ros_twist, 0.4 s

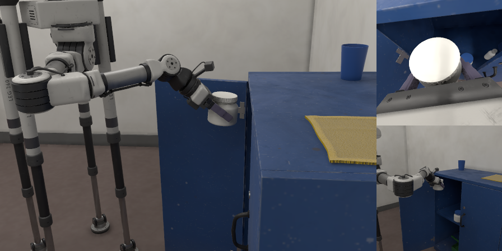R 652 284 815, 39 65 -65, 86 -51 0, 86. Camera 1431 -448 1171, -75 57 -35, 61 79 -3

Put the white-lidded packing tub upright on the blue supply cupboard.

twist: {linear: {x: 0.013, y: -0.019, z: 0.226}, angular: {x: 0.01, y: -0.02, z: -0.08}}
gripper: {position: 0.081}
